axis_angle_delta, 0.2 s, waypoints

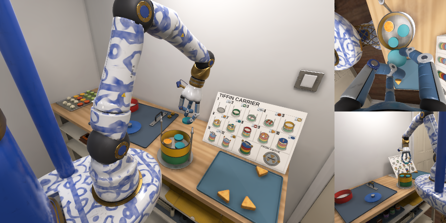R 420 65 259, -22 13 -97, 84 -47 -26, 40, tips 0 23 110, 26 16 148, -27 14 148. Base. Camera -42 -384 648, 55 68 -50, 78 -63 0

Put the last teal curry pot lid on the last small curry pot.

position: -2.9 3.5 -2.3; rotation: 0.07 0.12 -0.99 8.1; gripper: 2.5; thumb: 0.0 -0.1 0.0; index: -1.0 -0.1 -0.3; middle: 1.1 -0.1 -0.3
base: 0.0 0.0 0.0
